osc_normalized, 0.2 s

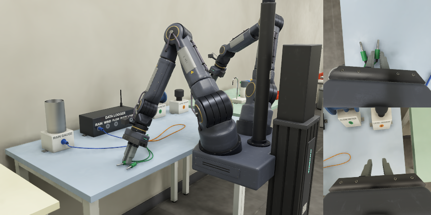R 467 -420 978, 47 0 -88, 0 -100 0, 30. L 360 352 776, 7 46 -88, 99 -16 0, 14. Base. Camera -494 1115 1259, 64 -73 -23, -75 -66 -1

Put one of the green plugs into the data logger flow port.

[0.000, 0.000, 0.000, 0.000, 0.000, 0.000, 0.45, 0.000, 0.000, 0.000, 0.000, 0.000, 0.000, 0.99, 0.000, 0.000, 0.000]
